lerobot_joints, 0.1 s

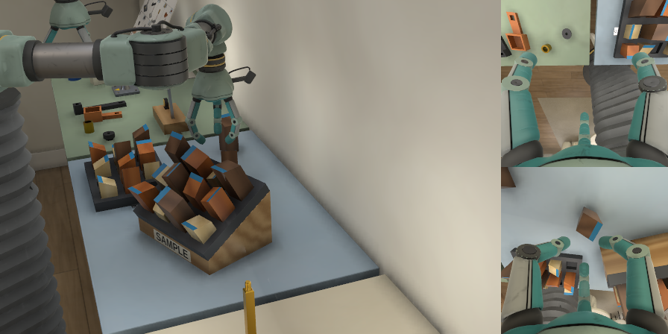R joints 90 59 -93 94 -123 105 -37, 502 -383 130, 0 1 -100, -78 -63 0, 51, tips 0 -33 147, 29 16 147, -29 16 147. L joints 105 19 -92 104 -111 109 -41, 446 34 241, 0 0 -100, 0 -100 0, 142, tips 0 82 147, 71 -41 147, -71 -41 147. Torso joints 340. Base. Camera -422 -1354 681, 66 62 -43, 67 -74 -5
{"right_j1.pos": 90.5, "right_j2.pos": 59.4, "right_j3.pos": -93.4, "right_j4.pos": 93.9, "right_j5.pos": -122.8, "right_j6.pos": 105.0, "right_j7.pos": -37.4, "right_grip.pos": 36, "right_thumb_x.pos": 0.0, "right_thumb_y.pos": -33.1, "right_thumb_z.pos": 146.5, "right_index_x.pos": 29.0, "right_index_y.pos": 16.5, "right_index_z.pos": 146.7, "right_middle_x.pos": -29.3, "right_middle_y.pos": 16.3, "right_middle_z.pos": 147.1, "left_j1.pos": 104.6, "left_j2.pos": 19.2, "left_j3.pos": -91.7, "left_j4.pos": 103.6, "left_j5.pos": -111.2, "left_j6.pos": 109.3, "left_j7.pos": -41.0, "left_grip.pos": 100, "left_thumb_x.pos": 0.0, "left_thumb_y.pos": 82.0, "left_thumb_z.pos": 146.6, "left_index_x.pos": 71.1, "left_index_y.pos": -41.1, "left_index_z.pos": 146.5, "left_middle_x.pos": -71.1, "left_middle_y.pos": -41.0, "left_middle_z.pos": 146.5, "t1.pos": 339.8, "forward.pos": 0.0, "left.pos": 0.0, "turn_left.pos": 0.0}

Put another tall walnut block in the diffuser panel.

{"right_j1.pos": 90.5, "right_j2.pos": 57.7, "right_j3.pos": -94.5, "right_j4.pos": 87.1, "right_j5.pos": -121.9, "right_j6.pos": 103.3, "right_j7.pos": -47.4, "right_grip.pos": 36, "right_thumb_x.pos": 0.0, "right_thumb_y.pos": -33.0, "right_thumb_z.pos": 146.5, "right_index_x.pos": 28.3, "right_index_y.pos": 16.1, "right_index_z.pos": 146.6, "right_middle_x.pos": -28.7, "right_middle_y.pos": 15.8, "right_middle_z.pos": 147.1, "left_j1.pos": 104.7, "left_j2.pos": 19.2, "left_j3.pos": -91.7, "left_j4.pos": 103.7, "left_j5.pos": -111.2, "left_j6.pos": 109.3, "left_j7.pos": -40.9, "left_grip.pos": 100, "left_thumb_x.pos": 0.0, "left_thumb_y.pos": 82.0, "left_thumb_z.pos": 146.6, "left_index_x.pos": 71.1, "left_index_y.pos": -41.1, "left_index_z.pos": 146.5, "left_middle_x.pos": -71.1, "left_middle_y.pos": -41.0, "left_middle_z.pos": 146.5, "t1.pos": 339.8, "forward.pos": 0.0, "left.pos": -0.1, "turn_left.pos": 0.0}
